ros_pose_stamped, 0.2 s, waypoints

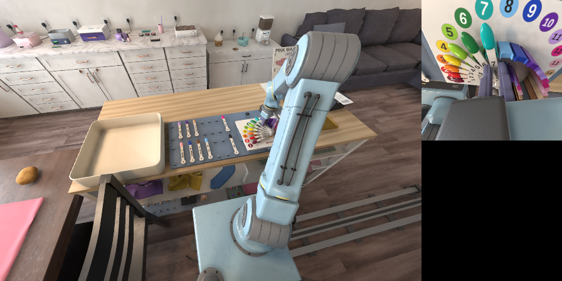R 486 -210 74, 0 0 -100, 38 -93 0, 11. Camera 14 169 608, 61 -13 -78, -20 -98 0
pose: {position: {x: 0.4864, y: -0.2099, z: 0.0741}, orientation: {x: -0.981, y: -0.193, z: 0.001, w: 0.001}}
gripper: {position: 0.0106}

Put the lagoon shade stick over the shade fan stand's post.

pose: {position: {x: 0.4864, y: -0.2099, z: 0.0744}, orientation: {x: -0.981, y: -0.192, z: 0.002, w: 0.001}}
gripper: {position: 0.0218}
